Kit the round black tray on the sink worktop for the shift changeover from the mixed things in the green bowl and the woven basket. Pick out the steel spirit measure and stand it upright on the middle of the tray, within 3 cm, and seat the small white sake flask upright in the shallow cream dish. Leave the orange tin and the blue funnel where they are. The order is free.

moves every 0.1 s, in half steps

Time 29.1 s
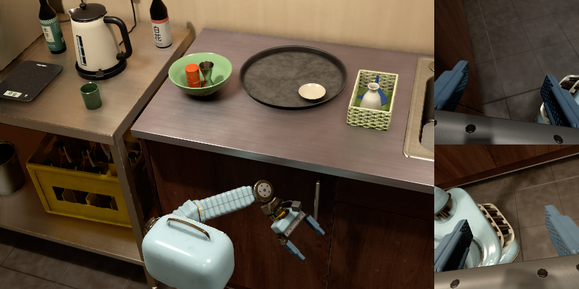C542 R556839365516564575594514468094e471800347 L552839502564563456433518428094e443801490

R500498500 L500498500
L498492500498498500500
L502484499497494497500
L511470497495488497500
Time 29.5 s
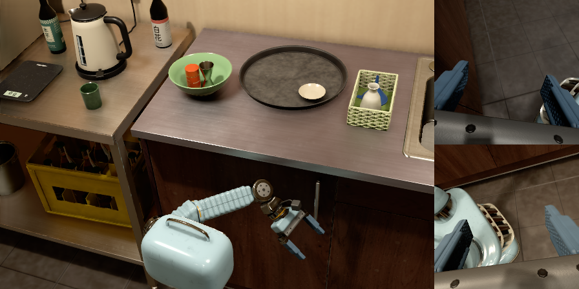C542 R556839365516564575594514469094e471800347 L551838502566562457435517426094e443801490

L516456494491480494500
L520444493490474491500
L522432493488470489500
L522432493486470488500
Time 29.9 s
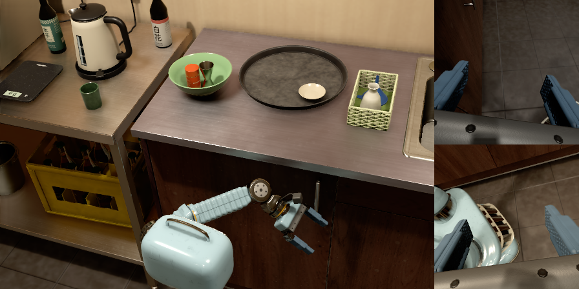C542 R556839365516564575594514469094e471800347 L556826500576555465450515414094e440801486

L520436493486472488500
L516450494490478491500
L511464497493484494500
L506478499
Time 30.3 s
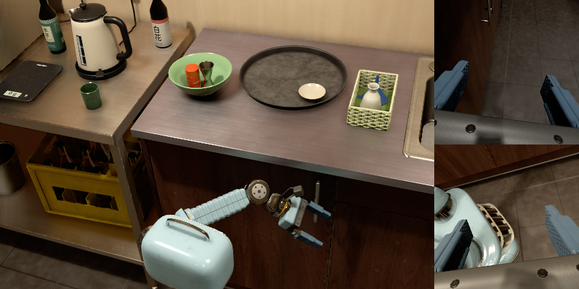C542 R556839365516564575594514469094e471800347 L559818499583549473464511407094e439801481

L502488500499496498500
L500496500
hold
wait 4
L500496502
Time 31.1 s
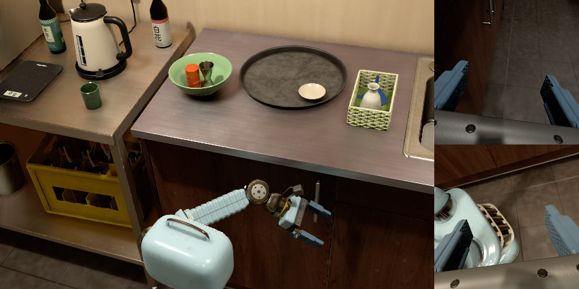C542 R556839365516564575594514469094e471800347 L559817499584548474465511407094e439801480

hold
hold
hold
R498494500 L498494500
R498484500e500486500 L498484500e500486500
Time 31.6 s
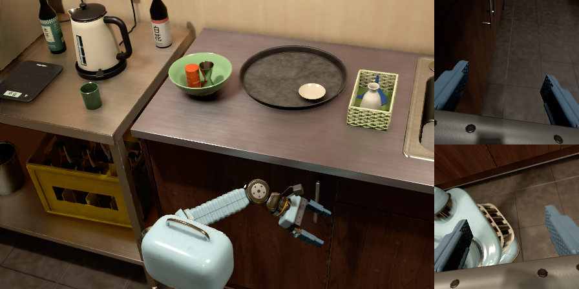C542 R556839365516564575594514469094e471800347 L559817499584548474465511407094e439801480

R500468500e500470500 L500470500e500470502
R500454500e500456500 L500456500e500456502
R500446502e500454500 L500446500e502454500
R500444502e500454500 L498442500e502454499
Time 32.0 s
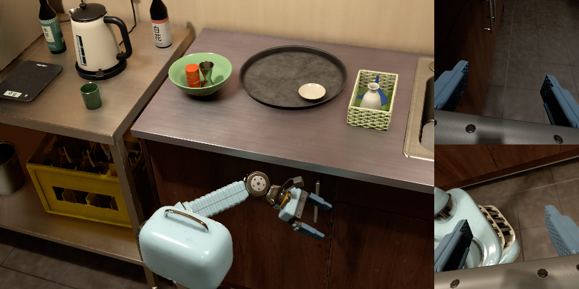C542 R556831365516564575594514469094e471793347 L559809499584548474465511407094e439794480

R500444500e500454500 L500444500e502454499
R498450500e500456500 L500450500e500456500
R498454500e500456500 L500454500e500456500
R500456502e500456500 L498456500e500456500
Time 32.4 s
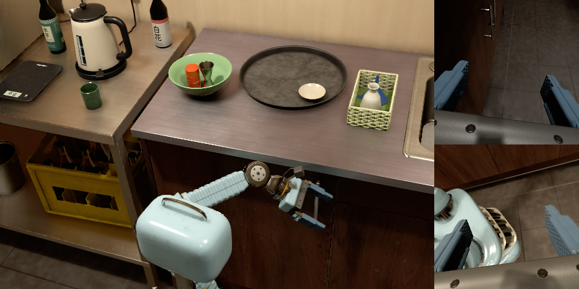C542 R556820365516564575594514468094e471784347 L559797499584548474465511407094e440785480

R500454500e500454500 L498454501e500456500
R500454500e500456500 L498454501e500456500
R500452500e500456500 L500452500e500456500
R500456502e500456500 L500456500e500456500
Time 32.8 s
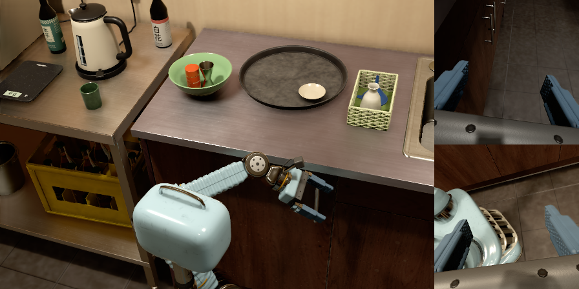C542 R556812365516564575594514468094e471775347 L559790499584548474465511407094e440776480

R498456501e500456500 L500456500e500456502
R498460500e500456500 L500460500e498456501
R498470500e500458500 L500470500e498460501
R500484500 L500484500
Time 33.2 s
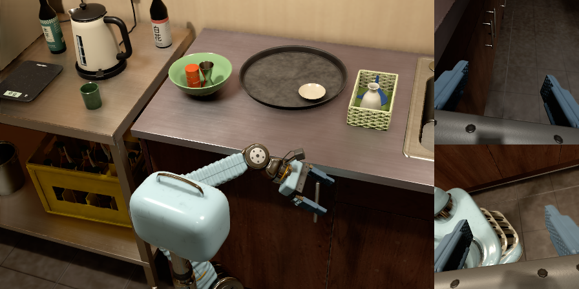C542 R556804365516564575594514469094e471766347 L559782499584548474465511407094e439767480

hold
hold
L498496501
hold
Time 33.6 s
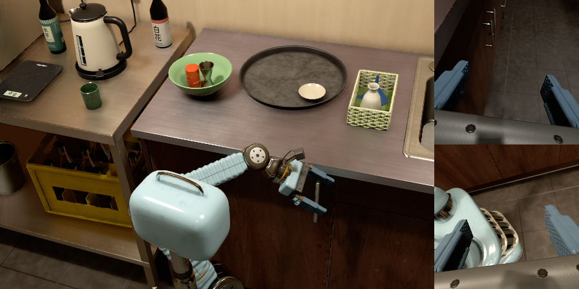C542 R556804365516564575594514469094e471765347 L559782499584548474465511407094e439766480

hold
L501486506500498500484
L499472512499494498500
L501454521499488496500
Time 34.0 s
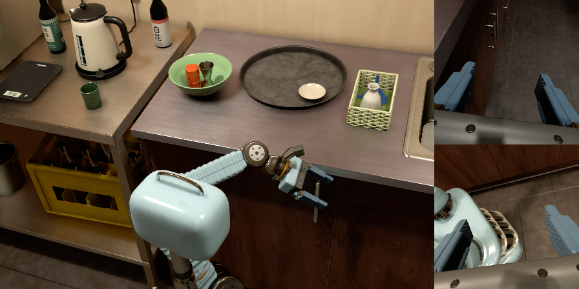C542 R556804365516564575594514469094e471765347 L559779501585547476468511406078e440766480

L503440532497484495500
L507430549496480493500
L513430567496476493500
L519432585496472491500
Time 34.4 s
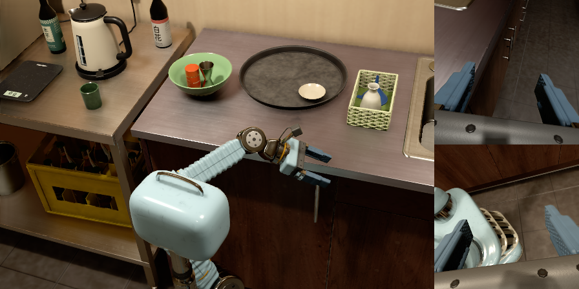C542 R556804365516564575594514468094e471765347 L561765512589543488482509402078e443764478

L526442597494472492500
L530448604494472490500
L534456605494472492500
L539462604496474491500
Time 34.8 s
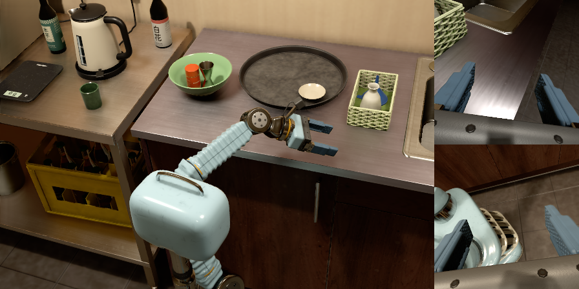C542 R556804365516564575594514468094e471765347 L567756532592538503501505400078e453761483

L543468605496476493500
L547472602496476491500
L552474601498476493500
L557478596498478491500
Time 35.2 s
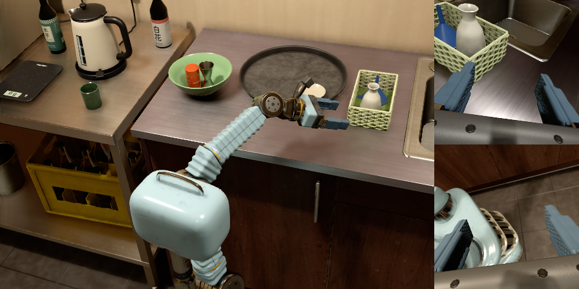C542 R556804365516564575594514468094e471765347 L577751553592535517517502402078e466759492

L559482590498482493500
L556488575499486494500
L550490559499488494500
L538492540501492496500
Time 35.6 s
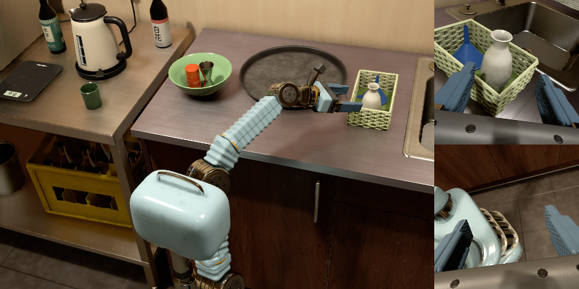C542 R556804365516564575594514468094e471765347 L587749566591532525526501403078e478762504

L527494525500494498500
L514496512
hold
L499496498500500498500
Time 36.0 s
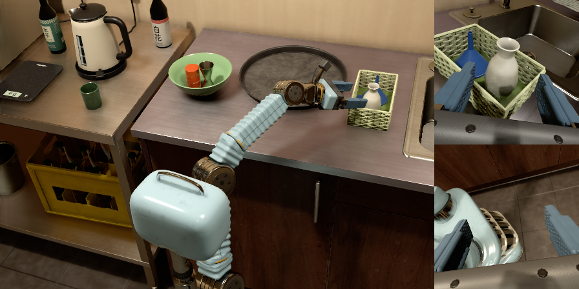C542 R556804365516564575594514469094e471765347 L591749570591531527529500404078e481763508

hold
hold
L509496504500500498500
L522494510
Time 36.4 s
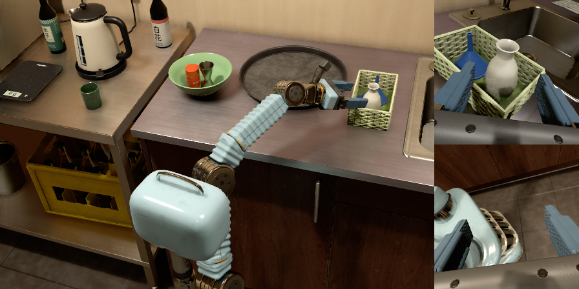C542 R556804365516564575594514469094e471765347 L592749571591530527529500404078e482763508

L540496514501498496500
L548496516501498494500
L547498518501498494500
L540498514501498494500
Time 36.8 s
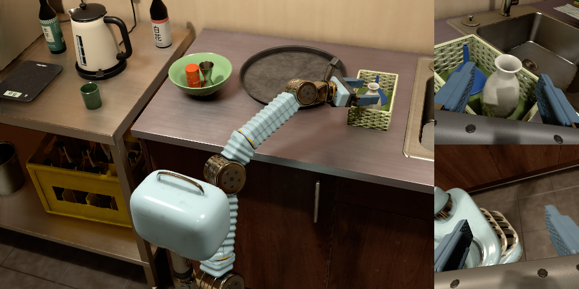C542 R556804365516564575594514469094e471765347 L602749574592527529530500404078e489766513

L531498509
L521496505
L511498505
hold
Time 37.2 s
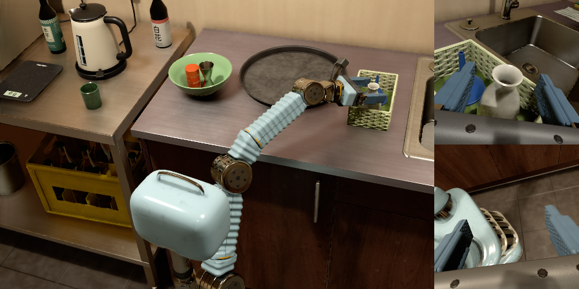C542 R556804365516564575594514468094e471765347 L606749575592526529530500405078e493769516

hold
L496496499500500498460
L498496500500500498460
L498496500500500500460
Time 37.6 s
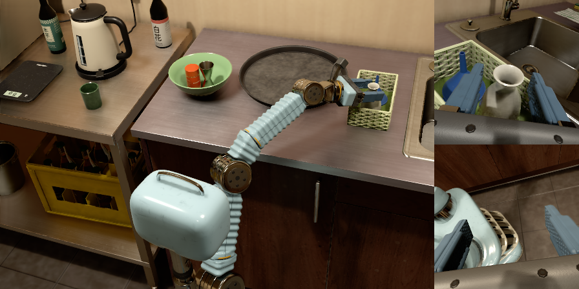C542 R556804365516564575594514469094e471765347 L606749575592525529530500405051e493768516

L499496498500500500460
L499496498500500500460
L498496500500500500490
L498496500500500500490
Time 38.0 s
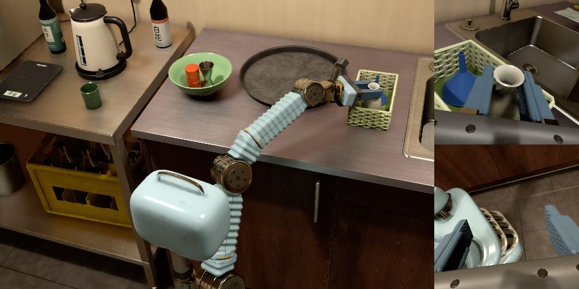C542 R556804365516564575594514469094e471765347 L606749575592526529530500405034e493769516

L496496499500500500490
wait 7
L499494498
L497494497
hold
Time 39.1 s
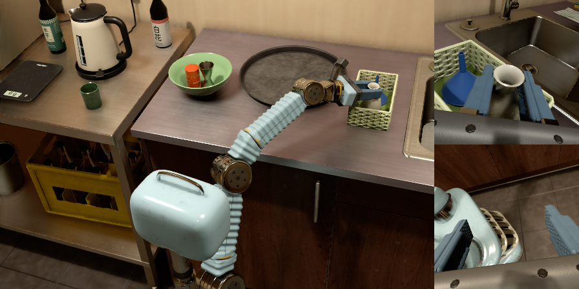C542 R556804365516564575594514469094e471765347 L606749575592526529530500405034e493768516

hold
hold
L498484500
L498470500
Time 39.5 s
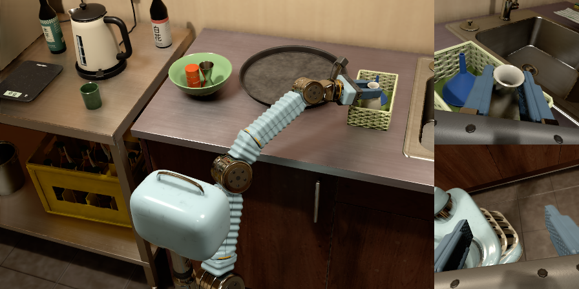C542 R556804365516564575594514469094e471765347 L606748575592526529530500405034e494769516

L498452500502500499500
L496438499503502495500
L488426497504502491500
L477422494507502487500
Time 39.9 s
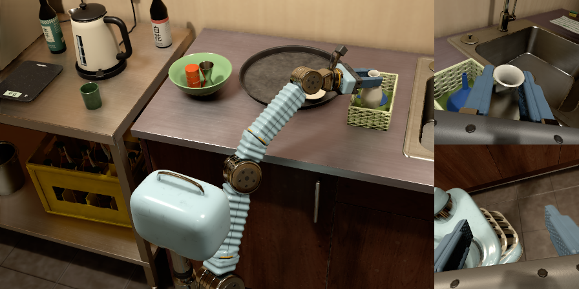C542 R556804365516564575594514468094e471765347 L604735575593522529529501404034e500771518

L460424495507500487500
L443438499504496491500
L425454511501490496500
L410468524500486500500
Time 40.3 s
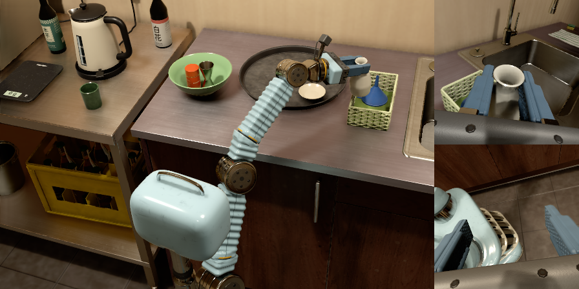C542 R556804365516564575594514469094e471765347 L595725575593516532532502405034e497769516

L401482542497482503500
L400498558497478505500
L410512573497476505500
L423522582497474505500
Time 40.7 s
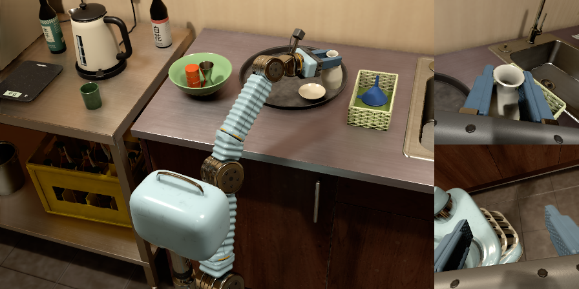C542 R556804365516564575594514469094e471765347 L574725588587520546547501412034e487766514

L442534587497476505500
L457544586497476505500
L472554572497478505500
L481554553497482503500
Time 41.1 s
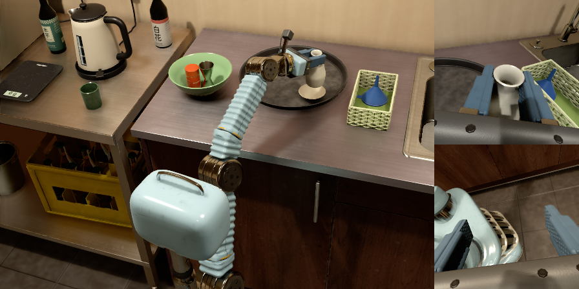C542 R556804365516564575594514469094e471765347 L566734603579524557558501419034e486767515

L491546531498488501500
L495532513498492500500
L497516503498496500500
hold
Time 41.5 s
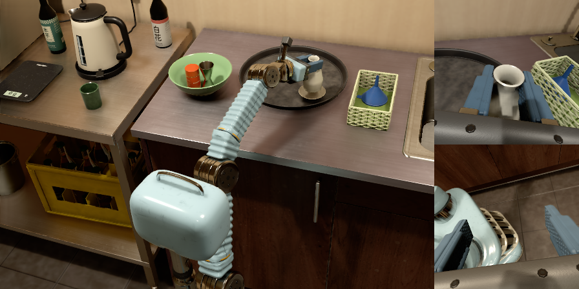C542 R556804365516564575594514469094e471765347 L565742608575525562564500423034e483766513

L498498500
hold
hold
L499502498
L499510498500500502500
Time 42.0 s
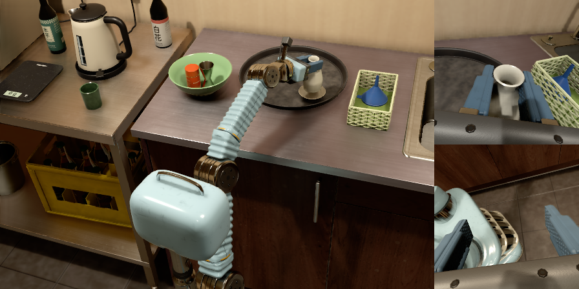C542 R556804365516564575594514469094e471765347 L565742608575525561564500423034e483766513

L499516498
L499516498
L499514498
L497508497
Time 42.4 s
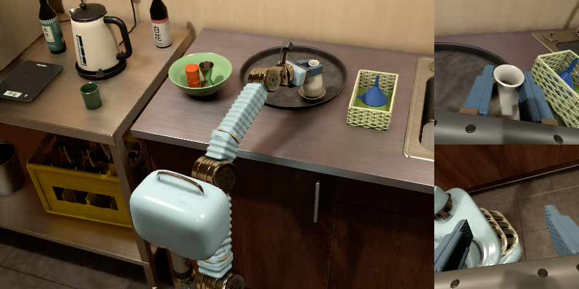C542 R556804365516564575594514469094e471765347 L565746608574526561564500423034e481765512

L499506498
L499502498
hold
L499498498500500500540
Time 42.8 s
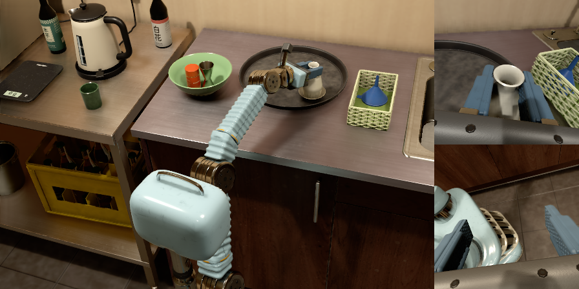C542 R556804365516564575594514469094e471765347 L565747607574526561564500423034e481765511

L499498498500500500540
L498498500500500500534
L498496500
hold
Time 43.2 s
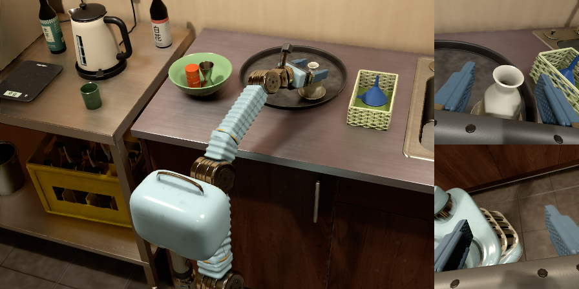C542 R556804365516564575594514469094e471765347 L565748607574526561564500423078e481765511

hold
hold
hold
L490494491500500500507
L478490482
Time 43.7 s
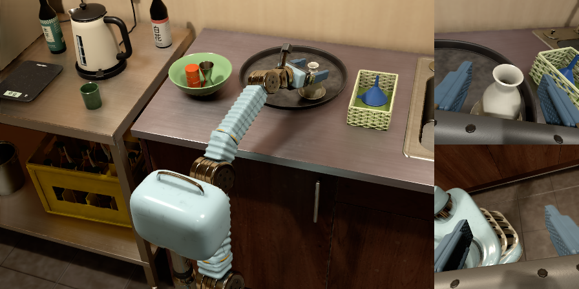C542 R556804365516564575594514469094e471765347 L564748607574526561564500423085e480764510

L459482472500502500500
L444478468
L421476471
L402476479502498500500
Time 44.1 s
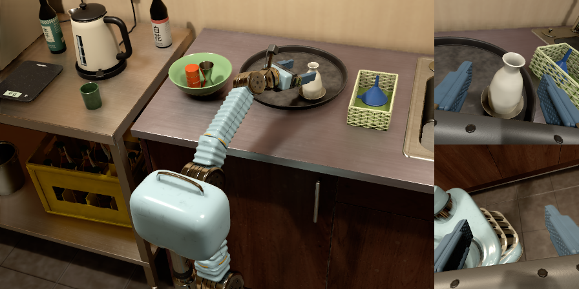C542 R556804365516564575594514469094e471765347 L554744601575526561563500422085e474761503

L393478493501496502500e471488458
L388480504500496502500
L388484514500496502500
L389486518500494502500
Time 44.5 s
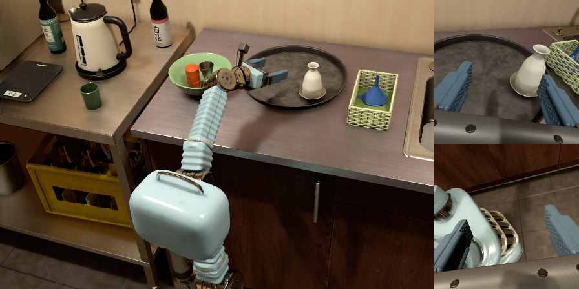C542 R556804365516564575594514469094e471765347 L532741601573527563565501424085e468760496

L389486525500494502500
L391488527500494502500
L390490531500494502500
L392492531500492502500
